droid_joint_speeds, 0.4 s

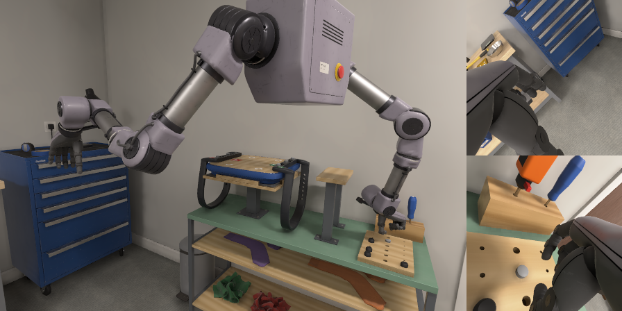R joints -58 18 73 -33 -49 159, -167 -528 770, -5 -12 -99, -44 -89 13, 19, tips 15 23 109, 23 70 110, 5 43 74, -11 40 66, -27 37 60. L joints 24 24 90 24 -77 0, 592 424 1066, 0 0 -100, -100 0 0, 96, tips 15 12 123, 26 -105 124, 5 -106 125, -16 -106 122, -40 -102 103. Torso joints 613. Base. Camera -379 662 1263, 68 -71 -17, -72 -69 2

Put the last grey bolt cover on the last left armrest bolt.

[0.21, 0.10, -0.30, 0.38, 0.36, -0.19, 0.80, 0.000, 0.000, 0.000, 0.000, 0.000, 0.000, 0.000, 0.000, 0.000, 0.000, 0.000, 0.000, 0.000, 0.000, 0.000, 0.00, 0.00, 0.00, 0.00, 0.00, 0.00, 0.00, 0.000, 0.000, 0.000, 0.000, 0.000, 0.000, 0.000, 0.000, 0.000, 0.000, 0.000, 0.000, 0.000, 0.000, 0.000, 0.000, 0.000, 0.000, 0.000]
